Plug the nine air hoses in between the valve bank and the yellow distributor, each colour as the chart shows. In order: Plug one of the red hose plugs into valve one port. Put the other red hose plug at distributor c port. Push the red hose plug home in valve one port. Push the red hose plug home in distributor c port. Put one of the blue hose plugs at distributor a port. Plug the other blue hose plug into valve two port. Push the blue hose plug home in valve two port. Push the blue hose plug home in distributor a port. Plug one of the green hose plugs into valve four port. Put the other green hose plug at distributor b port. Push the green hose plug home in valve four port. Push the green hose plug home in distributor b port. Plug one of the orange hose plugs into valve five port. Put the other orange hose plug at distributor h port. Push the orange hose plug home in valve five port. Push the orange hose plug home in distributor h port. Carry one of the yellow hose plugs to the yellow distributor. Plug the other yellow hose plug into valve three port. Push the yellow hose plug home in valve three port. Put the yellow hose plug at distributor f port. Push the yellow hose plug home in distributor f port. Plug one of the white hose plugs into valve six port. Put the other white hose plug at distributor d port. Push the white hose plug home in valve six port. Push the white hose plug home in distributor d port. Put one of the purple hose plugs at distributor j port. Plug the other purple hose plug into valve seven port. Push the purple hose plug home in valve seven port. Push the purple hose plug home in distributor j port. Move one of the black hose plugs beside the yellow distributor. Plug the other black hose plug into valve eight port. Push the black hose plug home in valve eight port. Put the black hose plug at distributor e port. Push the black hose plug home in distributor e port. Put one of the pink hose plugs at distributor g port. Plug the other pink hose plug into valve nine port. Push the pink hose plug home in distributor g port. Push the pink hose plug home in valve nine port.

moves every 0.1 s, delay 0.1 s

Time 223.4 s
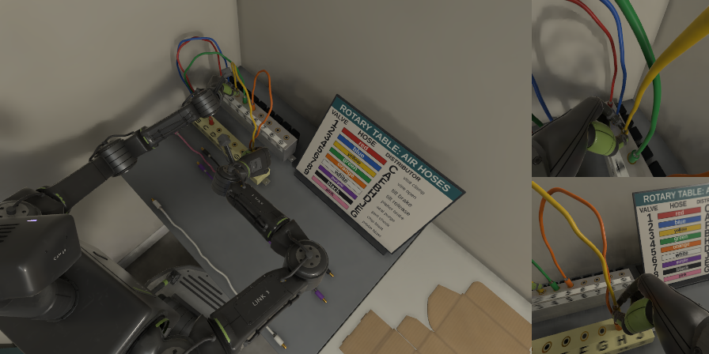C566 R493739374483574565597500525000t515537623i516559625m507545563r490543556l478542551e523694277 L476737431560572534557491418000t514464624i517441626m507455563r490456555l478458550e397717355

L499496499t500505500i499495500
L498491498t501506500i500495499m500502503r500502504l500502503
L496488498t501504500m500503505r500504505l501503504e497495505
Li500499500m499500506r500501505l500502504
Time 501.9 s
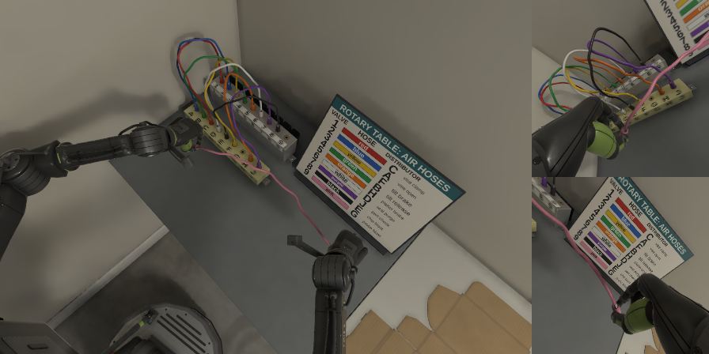C566 R549724290499600498561502579001t515535624i516558625m507545562r490543556l478542551e520673195 L452724368505600506444508418000t515464623i516442624m507455562r490457556l478458551e360685327

R503498498511499512500 L507499490490498487500
R502498498511499512500e501506493 L507499490490498486500e493507500
R500499499510499513500 L508499489490498486500t507468484i506530484
R498499501510499513500 L510499488491498487500
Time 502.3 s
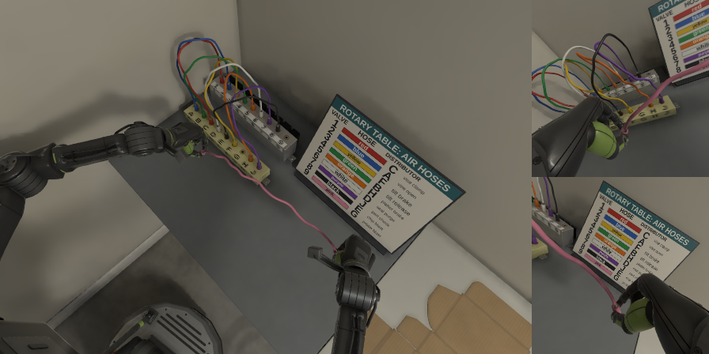C566 R550724290479597514559501580001t515535624i516558625m507545562r490543556l478542551e520676191 L457724363525596492448506415000t515464623i516442624m507455562r490457556l478458551e356688327

R495499503510501512500 L510501487491497487500
R487496509508507508500 L504503484494492489500
R478493515507512504500 L498504481497487493500
R473491517506514502500 L495505480498485494500
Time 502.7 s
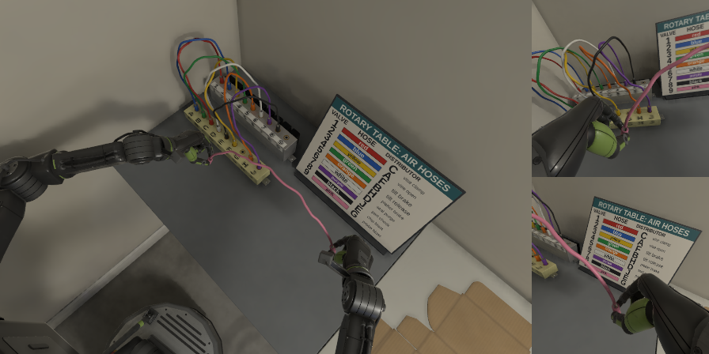C566 R546723293469591526565500576001t515535624i516558625m507545562r490543556l478542551e520679189 L460725357540591487457506410000t518464623i516442624m507455562r490457556l478458551e354692327

R473492517506516502500 L494505481499484494500t503469485i507531483
R473492518506516502500e500494508 L495506481499484494500
R473493518505515502500 L497506480498485494500
R474493518505516503500 L497506480498485495500t502470484e506509497
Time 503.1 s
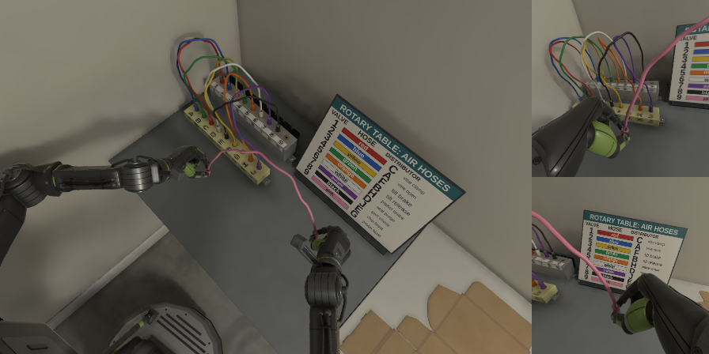C566 R533720303475587543582496557001t515535624i516558625m507545562r490543556l478542551e520676191 L459728348551586498484507402000t519463623i516442624m507455562r490457556l478458551e353700325

R474493518506516503500 L497505481499484495500
R473492518506516502500t501517494 L497505481499484494500
R473492518506516502500 L496506480498484494500
R473492518506515502500 L496506480498484495500t501470484i507532482
